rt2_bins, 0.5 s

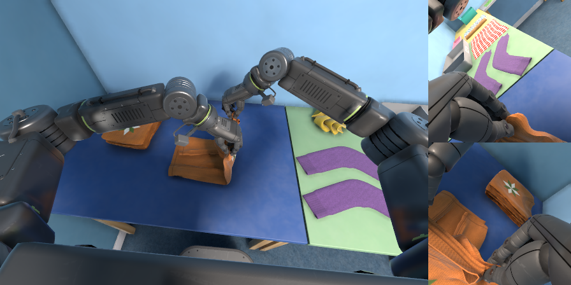R 529 -20 967, -1 -4 -100, 13 99 -4, 0, tips 13 31 105, 17 43 106, 3 42 105, -11 39 103, -23 39 92. L 394 -14 968, 0 -10 -100, 3 100 -10, 0, tips 13 -34 105, 18 -47 106, 6 -47 107, -10 -39 102, -23 -41 92. Base. Head 5 54. Camera 127 6 1380, 58 5 -81, 8 -100 0

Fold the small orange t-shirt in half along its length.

0 129 168 112 123 128 123 255 128 128 128 128 128 128 128 128 128 128 128 128 128 128 128 129 168 112 119 129 130 255 128 128 128 128 128 128 128 128 128 128 128 128 128 128 128 128 128 128 128 128
